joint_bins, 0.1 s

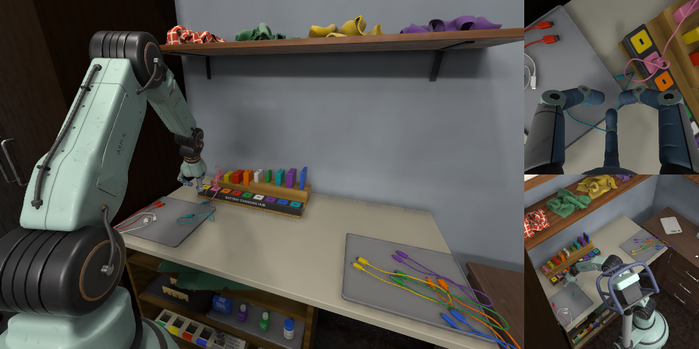R joints -18 32 98 15 24 68, 566 225 121, 31 24 -92, 47 -88 -7, 23, tips 0 -20 132, 17 10 133, -17 10 133. Torso joints 309. Base. Camera -144 -360 551, 85 35 -40, 38 -93 0

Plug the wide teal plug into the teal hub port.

127 131 122 119 141 112 42 128 128 128 128 128 128 128 128 128 128 128 128 128
